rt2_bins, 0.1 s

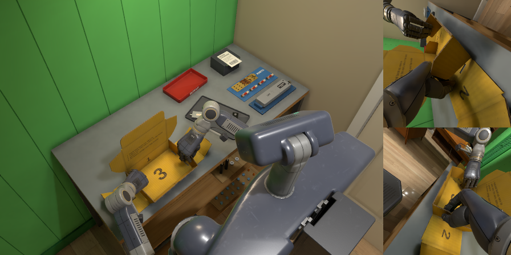R 444 -85 58, 7 0 -100, -2 100 0, 0, tips 15 38 124, 20 50 125, 5 51 124, -12 50 122, -28 49 109. L 521 146 21, 59 1 -81, -2 100 0, 0, tips 16 -40 124, 21 -52 126, 4 -53 124, -12 -53 121, -29 -51 109. Base. Camera -107 391 1147, 48 -42 -77, -67 -74 -1

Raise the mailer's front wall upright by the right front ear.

0 133 128 125 128 131 128 255 128 128 128 128 128 128 128 128 128 128 128 128 128 128 128 127 128 128 130 120 128 255 128 128 128 128 128 128 128 128 128 128 128 128 128 128 128 128 128 128
